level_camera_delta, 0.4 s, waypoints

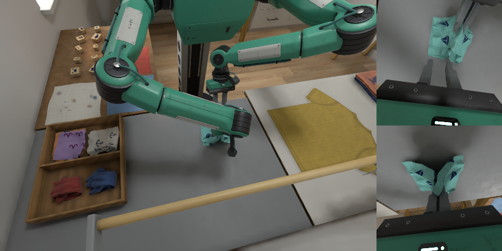R 147 645 375, -11 91 41, -97 -1 -24, 3. L 157 612 482, 9 91 -40, -97 -1 -25, 26. Base. Camera 719, 2 85 52, 100 -3 0

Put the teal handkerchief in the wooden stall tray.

R497425500500500500499 L561481522509481503500
